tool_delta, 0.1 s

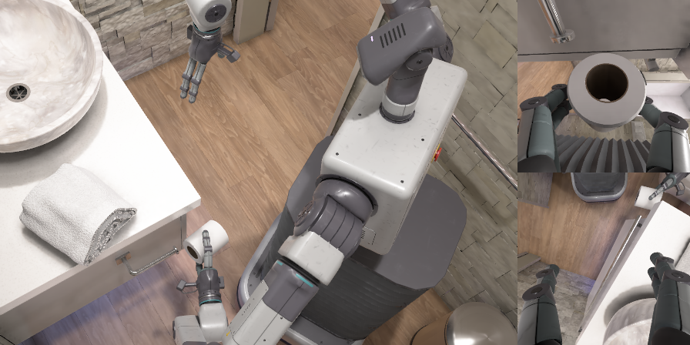R -6 1064 809, 0 100 0, -49 0 -87, 126, tips 0 -75 146, 12 74 147, -12 74 147. L 15 1468 533, -14 12 98, 7 -99 13, 69, tips 0 46 146, 12 -40 146, -12 -42 147. Camera 2141, 10 88 46, 99 -11 0

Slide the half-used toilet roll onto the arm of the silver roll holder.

R500500500 L506467524499501488485t500493500i500506500m500506500
